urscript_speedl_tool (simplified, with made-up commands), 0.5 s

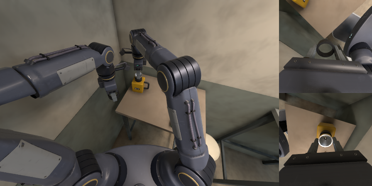R -6 442 503, 0 100 0, 1 0 100, 48. L -133 420 324, 0 100 0, 34 0 -94, 57. Base. Camera 1408, 0 78 62, 100 0 0

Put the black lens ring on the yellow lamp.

right: speedl(in_tool([0.000, 0.000, 0.011, 0.00, -0.02, 0.00]), a=5)
right: rq_move(110)
left: speedl(in_tool([0.000, 0.000, 0.000, 0.00, 0.00, 0.00]), a=5)
left: rq_move(149)
set_base([0.000, 0.000, 0.000])
